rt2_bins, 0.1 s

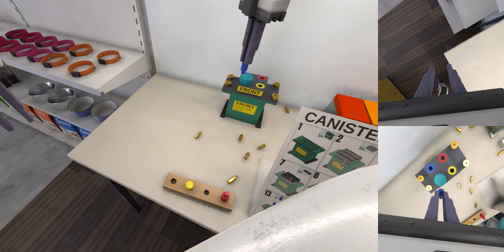R 529 -390 268, 1 0 -100, -100 6 -1, 11. L 587 273 197, 0 0 -100, 36 -93 0, 34. Base. Head -23 49. Camera 142 -30 510, 61 -26 -75, -39 -92 0

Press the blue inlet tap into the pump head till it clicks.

0 128 128 128 128 128 128 255 128 128 128 128 128 128 187 128 128 128 128 128
